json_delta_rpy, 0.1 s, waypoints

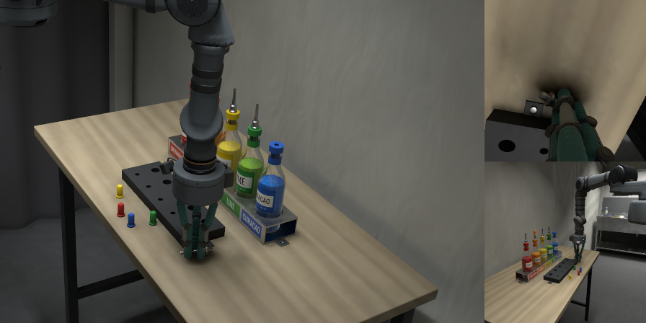R 469 -233 13, 1 -1 -100, -53 -85 0, 15. Camera -137 -1221 883, 51 71 -49, 84 -54 9

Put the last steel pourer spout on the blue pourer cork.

{"arm": {"position": {"x": 9.6, "y": -10.3, "z": 36.6}, "rotation": {"roll": -2.2, "pitch": -2.1, "yaw": 5.6}, "grip": 0.06}}
